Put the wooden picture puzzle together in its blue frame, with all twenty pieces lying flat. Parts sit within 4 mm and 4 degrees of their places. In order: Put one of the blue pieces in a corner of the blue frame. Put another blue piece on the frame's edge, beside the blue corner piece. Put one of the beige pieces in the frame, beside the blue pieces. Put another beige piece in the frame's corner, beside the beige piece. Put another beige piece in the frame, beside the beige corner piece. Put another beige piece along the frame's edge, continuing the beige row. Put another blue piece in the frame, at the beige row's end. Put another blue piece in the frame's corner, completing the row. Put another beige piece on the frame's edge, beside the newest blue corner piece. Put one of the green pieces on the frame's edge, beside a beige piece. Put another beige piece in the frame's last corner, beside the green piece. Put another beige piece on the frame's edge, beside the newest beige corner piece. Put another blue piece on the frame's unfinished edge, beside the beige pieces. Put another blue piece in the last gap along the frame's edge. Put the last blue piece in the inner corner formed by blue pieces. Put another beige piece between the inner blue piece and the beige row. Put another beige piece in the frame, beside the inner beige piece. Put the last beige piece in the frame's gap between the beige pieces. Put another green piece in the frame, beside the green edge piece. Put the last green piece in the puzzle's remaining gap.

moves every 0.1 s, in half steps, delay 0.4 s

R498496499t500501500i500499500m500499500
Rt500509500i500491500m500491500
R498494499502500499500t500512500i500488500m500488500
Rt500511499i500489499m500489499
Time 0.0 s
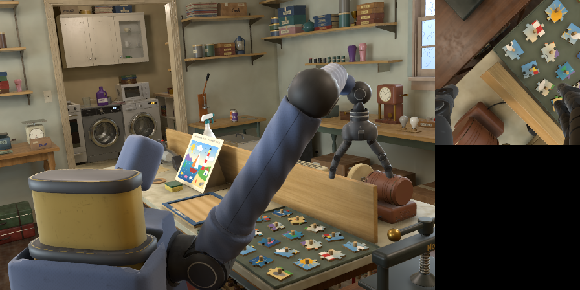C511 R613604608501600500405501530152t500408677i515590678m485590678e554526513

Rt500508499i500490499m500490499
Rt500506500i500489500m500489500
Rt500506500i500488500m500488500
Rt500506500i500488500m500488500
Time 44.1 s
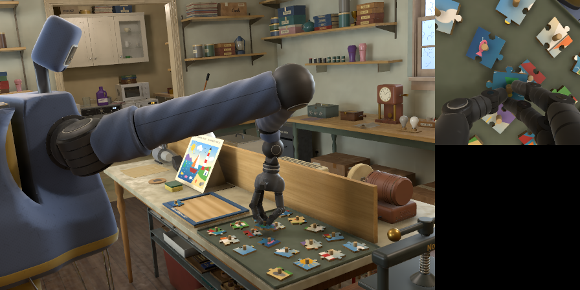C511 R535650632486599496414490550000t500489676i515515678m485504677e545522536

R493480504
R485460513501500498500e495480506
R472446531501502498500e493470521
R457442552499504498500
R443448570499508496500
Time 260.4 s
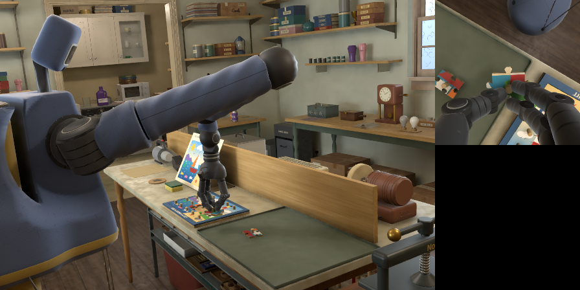C511 R488639653499600500415499553001t500488676i515514678m485508677e539510568

R482494539502428499500e484488538
R481496537500430500500e484490538
R483498536500428500500e484490538
R485498535502428499500e481490537
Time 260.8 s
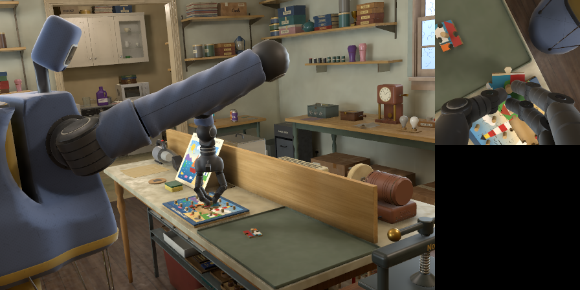C511 R485636663499600500400499502000t500488676i515514678m485507677e535505578

R483500536502428499500e481490537
R483502534500428500500
R483504536500428500500
R485508535502430499500
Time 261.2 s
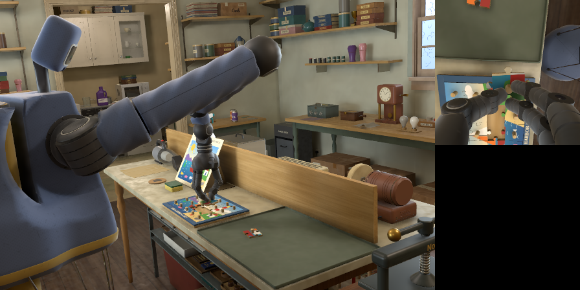C511 R482635671499600499414499449000t500488676i515514678m485507677e531502587

R485512535502428499500e478494540
R486514537502428499500e475492543
R484520540502428499500e475500545
R487528541502432499500
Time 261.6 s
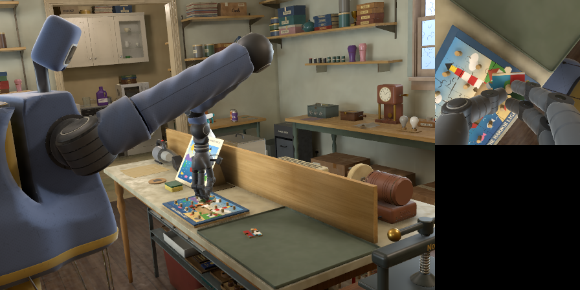C511 R479636679500600499454499411000t500488676i515514678m485507677e526499596

R486538539502446499500
R489546534502462499500
R492542521500480500500
R494530508
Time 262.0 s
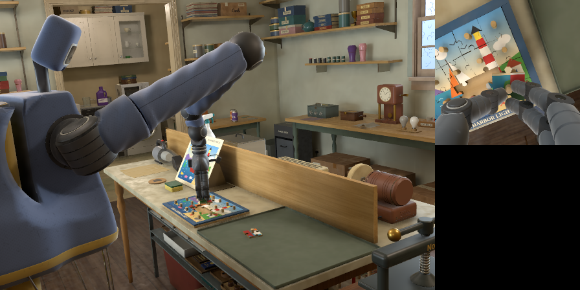C511 R477640688501600500508500400000t500488676i515514678m485507677e521498606

R496514501502500499500
R498502501
hold
hold
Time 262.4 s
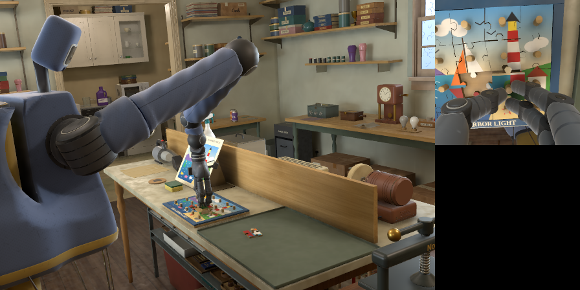C511 R475650695501600500538499407000t500488676i515514678m485507677e518503615

R497498503
R495498506498500499500
R495498506
R497500503
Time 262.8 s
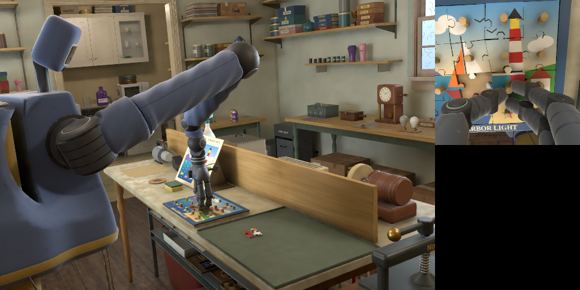C511 R475652695501600500538500407000t500488676i515514678m485507677e518505616

R498502501
R498502499
R498502499
R496504501
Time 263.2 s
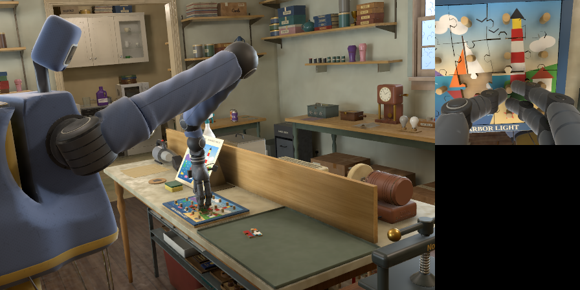C511 R474652696501600499538499407000t500488676i515514678m485507677e517505617

R496504501
R498504501
R498504501
R498506499
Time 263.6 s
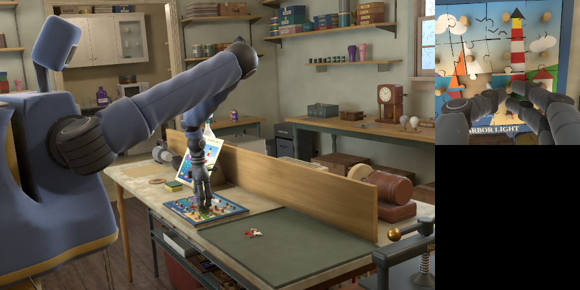C511 R474653696501600499538499407000t500488676i515514678m485507677e517505617

hold
R496500501
hold
hold
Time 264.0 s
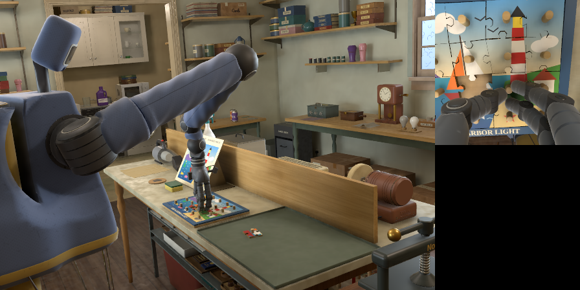C511 R474654696501600499538499407000t500488676i515514678m485507677e517506618

hold
R498500501
R498502501t500503499i500495498
R498504499t500501500i500498500
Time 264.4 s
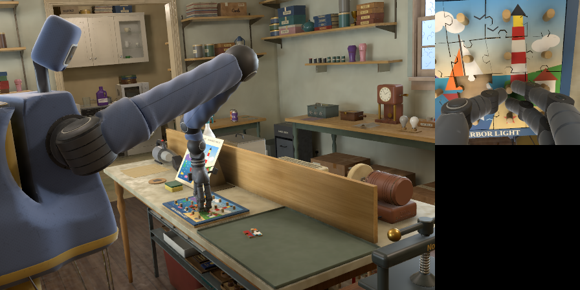C511 R474655696501600499538499407000t500488676i515514678m485507677e517507618

Rt500499500i500501500m500501500
Rt500497500i500502500m500503500
R498502501t500496500i500504500m500504500
R498498501t500495500i500505500m500505500e497498503
R498490499t500492501i500507501m500508501
R498474499t500492501i500506500m500507501
R502456493t500496501i500501500m500506501
R516440475i500498500
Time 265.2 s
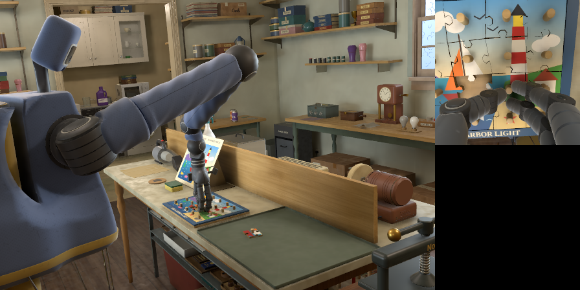C511 R474655696501600499538499407003t500487675i515516678m485509677e517507618

R534432453498502501500t500501500i500497500
R550438429e529456413
R562448413500502500500e534460394
R568464403500504500500e540474386
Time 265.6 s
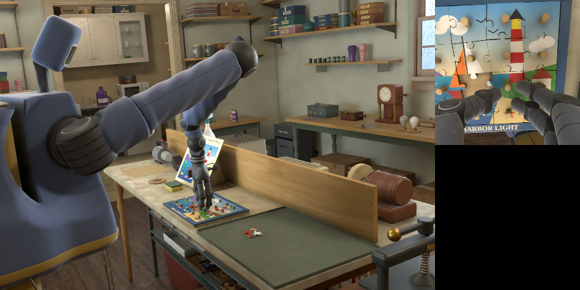C511 R475650695501600499538499407018t500479676i515522678m485517678e517503616

R569478401498506501500e538488387
R573488400e534494388
R573496400498504501500e532502387
R569504401498504501500e529508390
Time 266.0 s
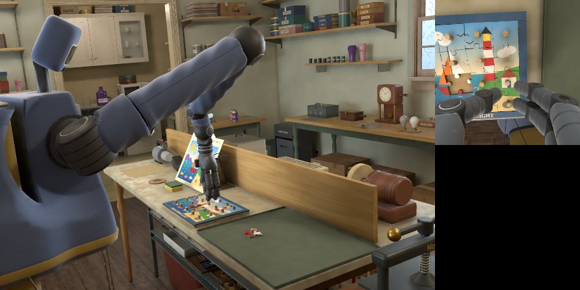C511 R485637681501600500537499407017t500479677i515519678m485519678e523493596

R568514403498504501500e530524394
R564526413e542564392
R557540423499502498500e547598397
R544548442499502498500e535588427
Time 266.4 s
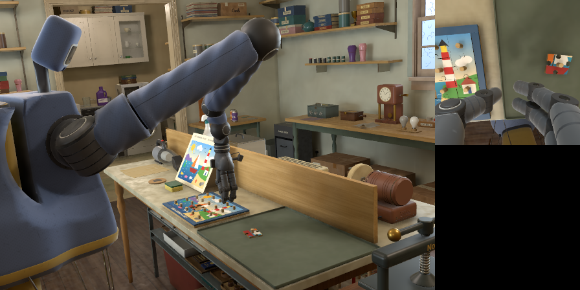C511 R502634658500600500533500406017t500480677i515519678m485519678e531490570

R527546463e523570458
R511538482e520566475
R502530493e514548490
R499514498
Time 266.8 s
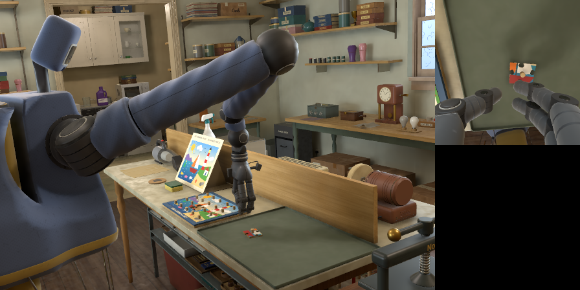C511 R516641638500600500531500405017t500480677i515519678m485519678e539503546

hold
hold
hold
R493500506
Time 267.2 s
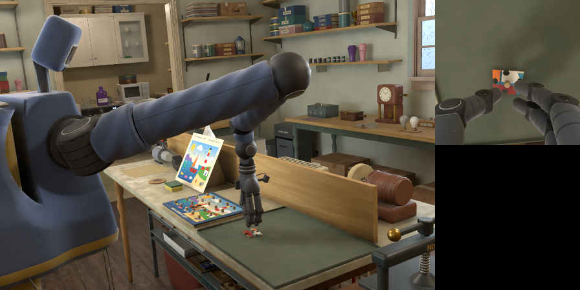C511 R521650632500600499531499405017t500480677i515519678m485519678e543515539

R490504509
R492506507
R495508504
R498512501
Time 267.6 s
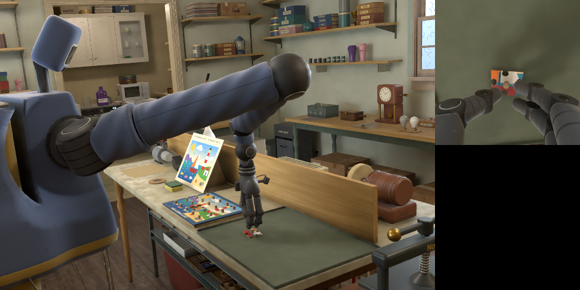C511 R521651632500600499531499405017t500480677i515519678m485519678e543516539

R498518501
R498516501
R496512501
R496508501
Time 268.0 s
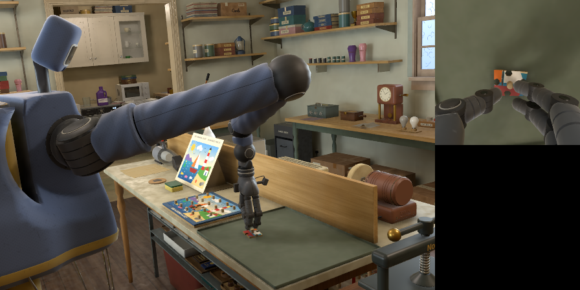C511 R520652634500600499531499405017t500480677i515519678m485519678e543517542

R498504501t500504500i500496500m500496500
R498500501t500505500i500495500m500495500
Ri500498500m500495500
Rt500505500i500500499m500495500
